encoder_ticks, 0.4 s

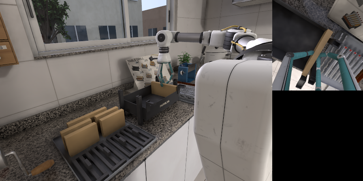R joints 108 59 -100 78 -84 95 -80, 580 -382 119, 0 -1 -100, 14 -99 1, 12, tips 0 -21 199, 5 6 196, -5 6 196. Torso joints 341. Base. Camera -32 274 421, 77 -54 -35, -59 -80 -7
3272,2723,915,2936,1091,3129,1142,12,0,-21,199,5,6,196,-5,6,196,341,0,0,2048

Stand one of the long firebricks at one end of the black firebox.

3267,2724,915,2936,1090,3124,1142,2,0,-18,198,5,4,195,-4,4,195,341,0,0,2048
